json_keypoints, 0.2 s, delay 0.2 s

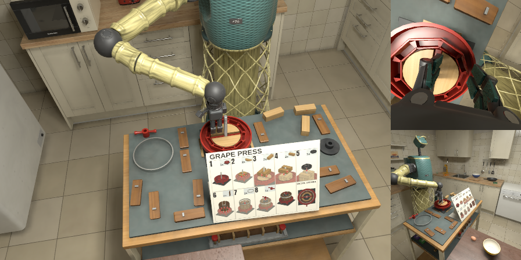R 609 -77 986, -17 -5 -98, -95 -25 18, 65. Base. Camera 1598 35 2110, -64 -13 -76, -11 99 -8
{"arm": {"points": [629.2, -71.0, 1104.3, 649.5, -65.8, 978.7, 568.2, -87.3, 993.7]}, "base": [0.0, 0.0, 0.000]}

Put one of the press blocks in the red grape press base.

{"arm": {"points": [550.0, -47.8, 1123.0, 573.9, -39.6, 998.8, 497.2, -65.1, 1009.1]}, "base": [0.0, 0.0, 0.001]}
